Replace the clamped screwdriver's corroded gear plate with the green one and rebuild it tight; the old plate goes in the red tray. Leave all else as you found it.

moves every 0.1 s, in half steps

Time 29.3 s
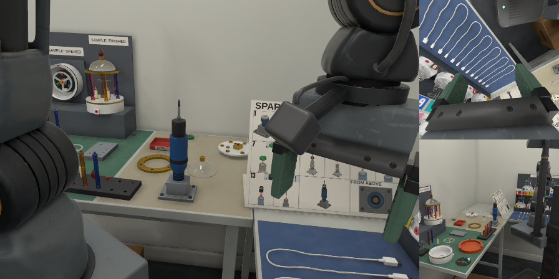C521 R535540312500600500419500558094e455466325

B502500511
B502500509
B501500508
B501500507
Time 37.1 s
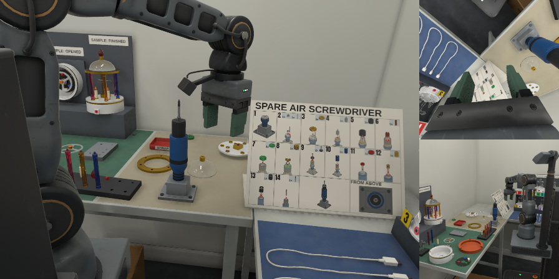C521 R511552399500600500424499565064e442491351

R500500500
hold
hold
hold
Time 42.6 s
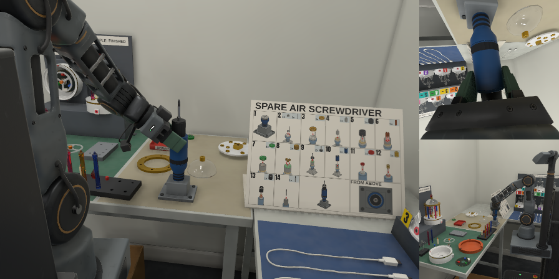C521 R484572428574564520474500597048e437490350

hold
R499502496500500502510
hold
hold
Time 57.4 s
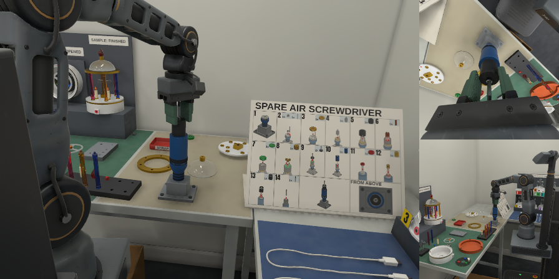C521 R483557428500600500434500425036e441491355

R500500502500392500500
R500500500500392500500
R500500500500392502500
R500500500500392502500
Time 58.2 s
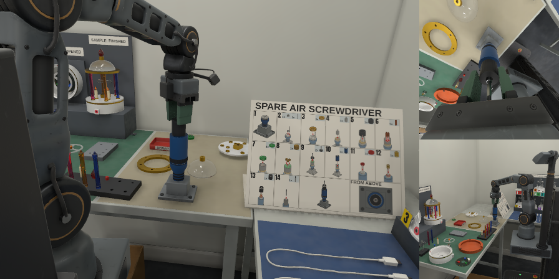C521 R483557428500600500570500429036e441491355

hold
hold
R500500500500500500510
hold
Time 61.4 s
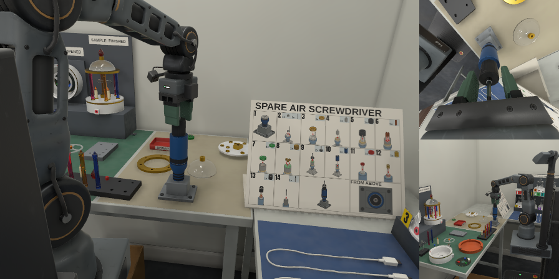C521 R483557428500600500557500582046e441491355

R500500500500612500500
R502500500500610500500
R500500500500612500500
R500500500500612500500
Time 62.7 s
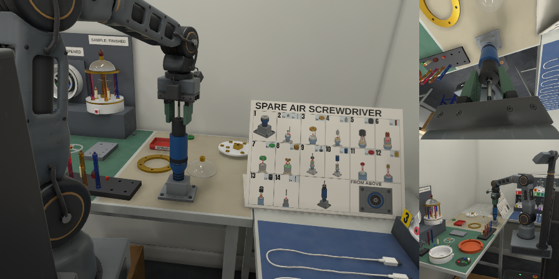C521 R483557428500600500597500476036e441491355

hold
hold
R500500500500474500490
R500500500500432500490
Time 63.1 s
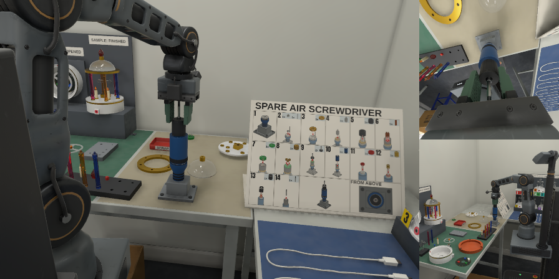C521 R483557428500600500599500489036e441491355

R500500500500400500490
R500500500500386500500
R500500500500384500500
R500500500500386500500
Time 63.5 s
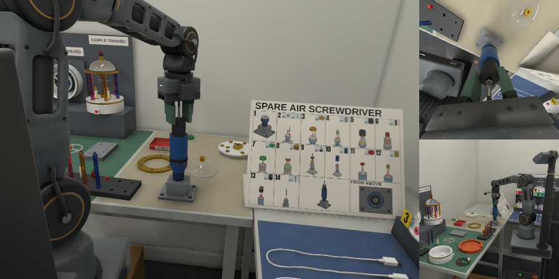C521 R483557428500600500577500564036e441491356

R500500500500386500500
R500500500500386500500
R500500500500386500500
R500500500500386500500
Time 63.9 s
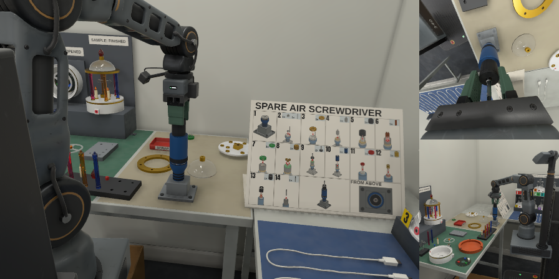C521 R483557428500600500506500600036e441491355

R500500500500386500500
R500500500500386500500
R500500500500386500500
R500500500500384500500
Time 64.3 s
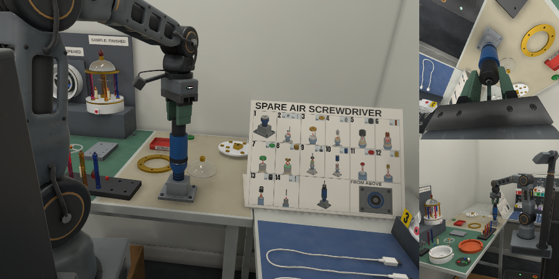C521 R483557428500600500431500572036e441491355

R500500500500386500500
R500500500500386500500
R500500500500386500500
R500500500500386500500
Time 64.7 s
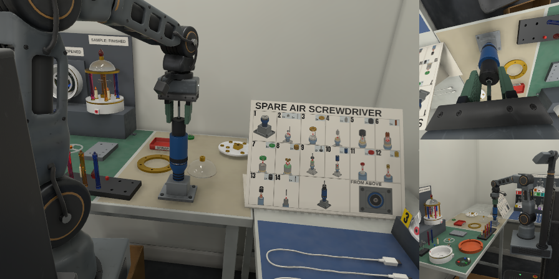C521 R483557428500600500400500498036e441491355

R500500500500384500500
R500500500498384500500
R500500500500386500500
R500500500500386500500
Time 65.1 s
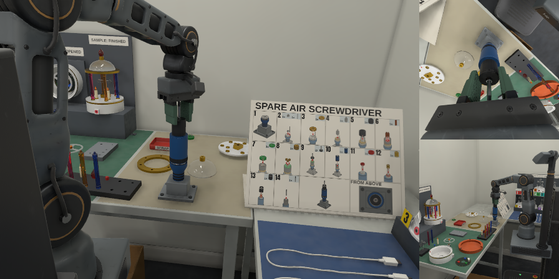C521 R483557428500600500433500425036e441491355

R500500500500386500500
R500500500500386500500
R500500500500386500500
R500500500500384500500
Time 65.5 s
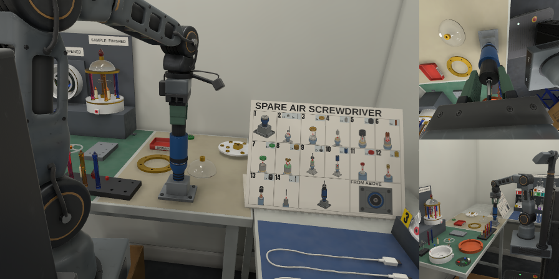C521 R483557428500600500510500400036e441491355

R500500500500384500500
R500500500500386500500
R500498500500410500500
R500496500500454500500
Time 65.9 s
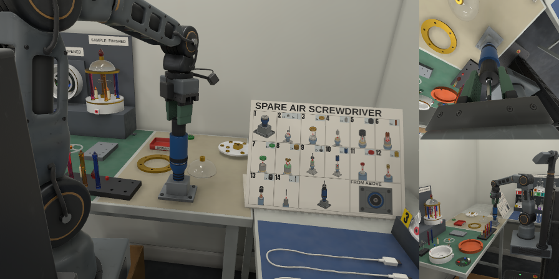C521 R483557428500600500572500430036e441491355

R500494500
hold
hold
hold
R500490500
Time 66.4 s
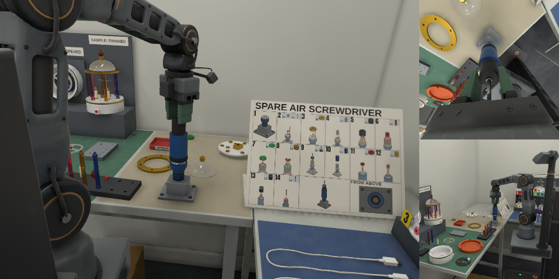C521 R483556428500600500573500432036e441491355

R500480500
R500466500
R500456500
R500446500
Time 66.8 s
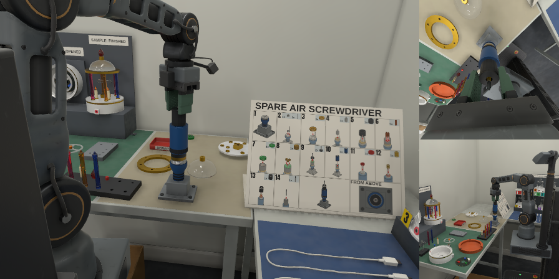C521 R483548428500600500573500432036e441491354

R500438500
R500434502
R500428502
R500416500
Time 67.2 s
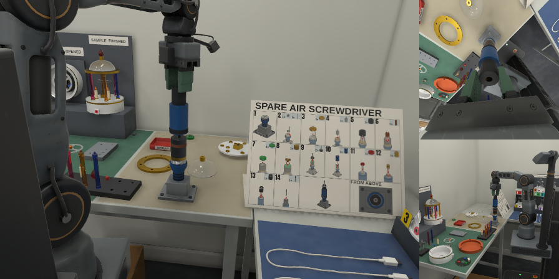C521 R483534428500600500573500432036e441491354

R500402500
R500396500
R500400500
R506412501500502500500
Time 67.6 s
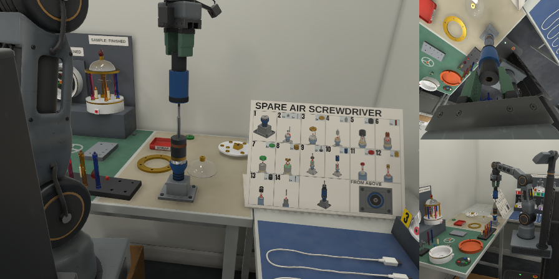C521 R483513428500600500573500432036e443491358

R516432504500506500500
R531474509500512500500
R544518512500522500500
R556562513500542500500
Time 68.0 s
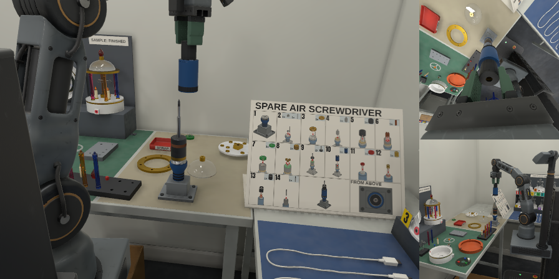C521 R490510430500600500564500423036e447493364

R560590514500560500500
R556608513500574500500
R550612514500582498500
R545616510500584498500
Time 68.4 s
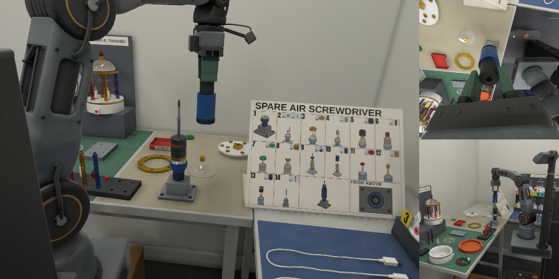C521 R501532433500600500515500401036e450494365

R541616510500584500500
R535618508500584500500
R531620507500582500500
R525620506500574500500
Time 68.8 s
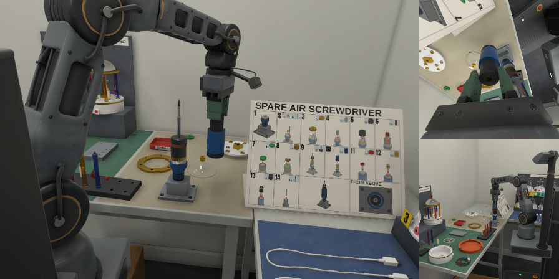C521 R509558434500600500456500410036e454495369

R521620505500564500500
R514606503500544498500
R506590501500524498500
R502564500500510500500
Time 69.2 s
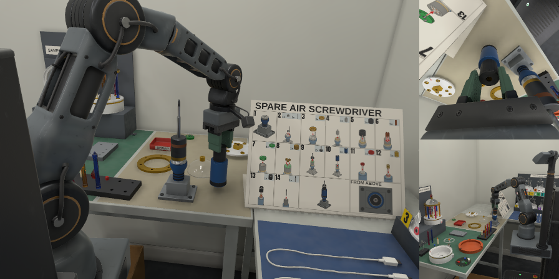C521 R511579435500600500433500426036e459499374

R500540500
R500522500
R498514500
hold
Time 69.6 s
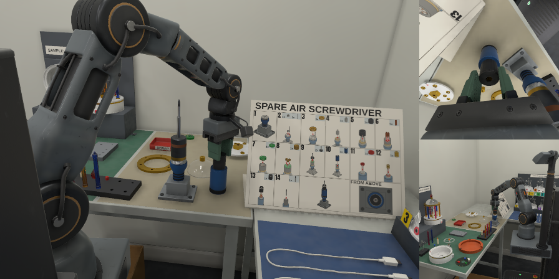C521 R511584435500600500433500426036e461500375

hold
hold
R500504500500500500510
hold
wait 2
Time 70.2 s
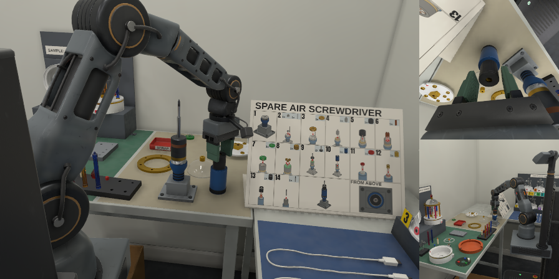C521 R511584435500600500433500426046e461500375

hold
hold
R500492500
R500480500
R500456500
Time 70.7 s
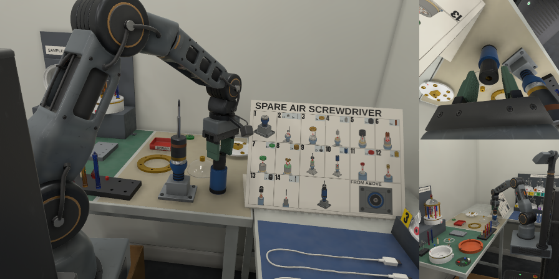C521 R511582435500600500433500426046e460499375

R498430500500498500500
R496406499500496500477
R494390499500494500500
R492380500500492500500
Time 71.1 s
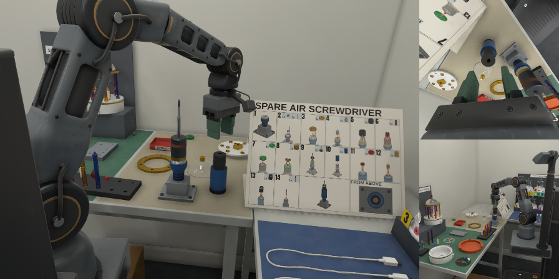C521 R510564435501600500435501424046e457497371

R488376497500490500500
R484376496498490501500
R481378495498490501500
R477380495500488500500
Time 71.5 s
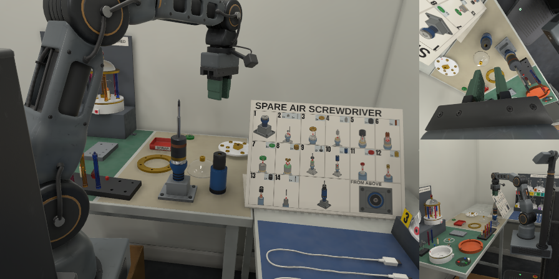C521 R507538434500600500440500420023e454495368

R469382493500488500500
R461386491500490500500
R451394489500492500500
R444422487
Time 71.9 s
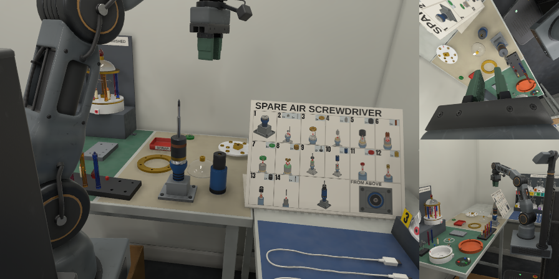C521 R499514432501600500446501416023e452495368

R440458486500496502500
R444506487
R452552487
R461586491
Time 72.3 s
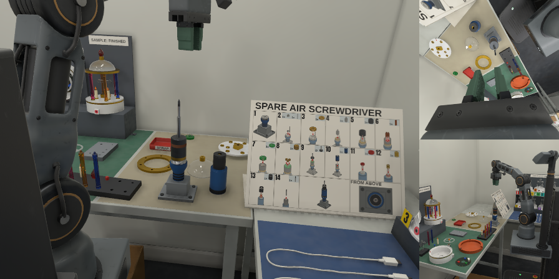C521 R488514429500600500448500415023e445492361

R471608493
R481618495
R488622497
R492616498
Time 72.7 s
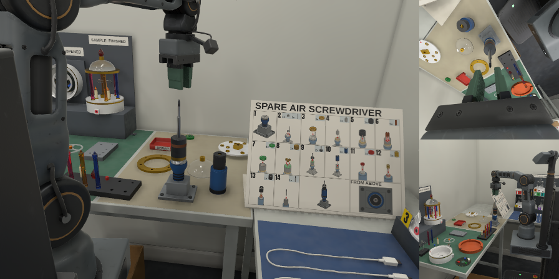C521 R483538428500600500448500415023e441491355

R496602499
R498580500
R500554500
R500528500500500500477
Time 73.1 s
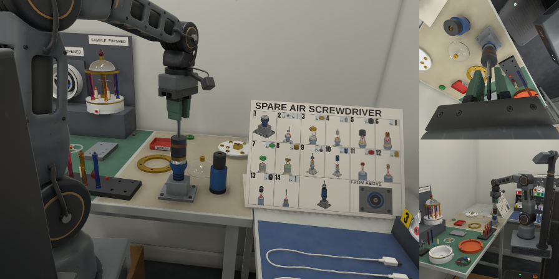C521 R483555428500600500448500415023e441491355

hold
R500502500
hold
hold
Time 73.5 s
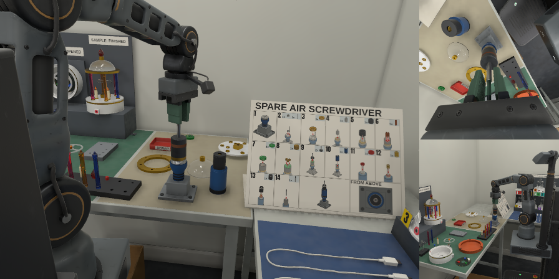C521 R483557428500600500448500415015e441491355

hold
hold
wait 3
R500488500
R500476500
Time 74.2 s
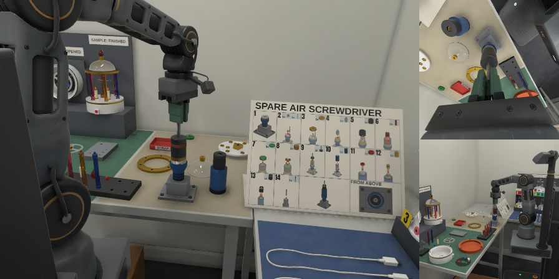C521 R483556428500600500448500415009e441491355

R499462506500502500500
R496458516500508498500
R489472538500526500500
R482492558500546500500
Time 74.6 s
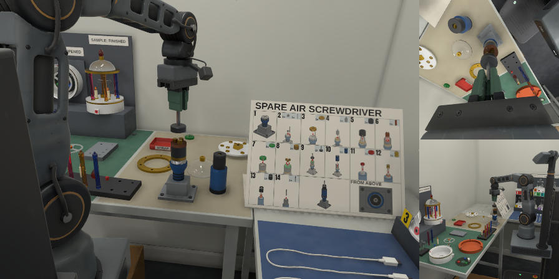C521 R481549431500600500441500419009e442491357

R481516563500568500500
R483532554500582500500
R486542542502590500500
R490548535502592500500
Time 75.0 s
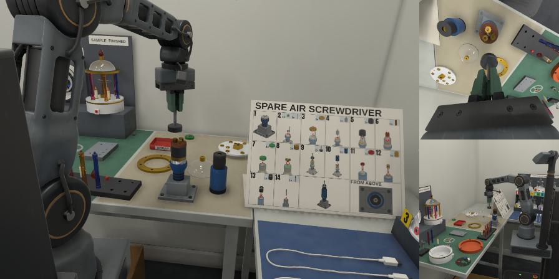C521 R478554443500600500407500462009e445493366

R491552529500592500500
R493556523500592500500
R493558519500592500500
R494558515502590500500
